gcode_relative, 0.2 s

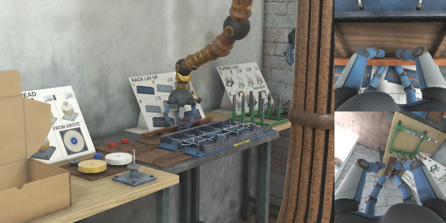R 501 -377 1128, 31 -10 -95, 93 -19 32, 44, tips 0 -32 179, 31 0 178, 0 31 178, -31 0 178. L 693 186 835, 9 2 -100, -89 46 -7, 50, tips 0 34 179, 35 0 179, 0 -35 179, -35 0 179. Base. Camera -1326 1398 1353, 85 -48 -19, -49 -87 0

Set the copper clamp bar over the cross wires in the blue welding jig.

T1 G91 G1 X0.0 Y0.0 Z0.0 A0.0 B0.0 C0.0 S43.5
T2 G91 G1 X0.0 Y0.0 Z0.0 A0.0 B0.0 C0.0 S44.8
T2 M100 (thumb) 0.0 -4.4 -0.1
T2 M100 (index) -5.5 -0.1 -0.2
T2 M100 (middle) -0.1 5.1 -0.3
T2 M100 (ring) 5.8 -0.1 0.0
